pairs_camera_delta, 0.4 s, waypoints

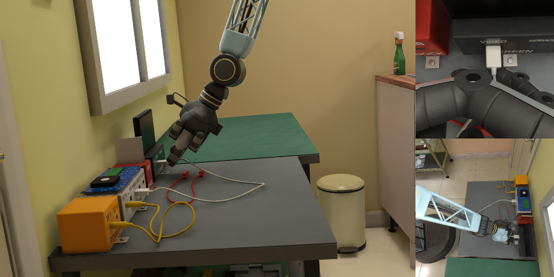R -92 58 1176, -52 83 21, 15 -16 98, 4, tips 0 -3 165, 30 -54 60, 0 24 180, -30 -55 59. Camera 1126, -10 -98 -20

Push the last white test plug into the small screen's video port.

position x=+2 y=+1 z=+0 rotation rx=+0.2 ry=-0.3 rz=+0.2 grip=-4 thumb thumb_x=+0 thumb_y=-1 thumb_z=+0 index index_x=+0 index_y=+1 index_z=+0 middle middle_x=+0 middle_y=-2 middle_z=-3 ring ring_x=+0 ring_y=+0 ring_z=-1
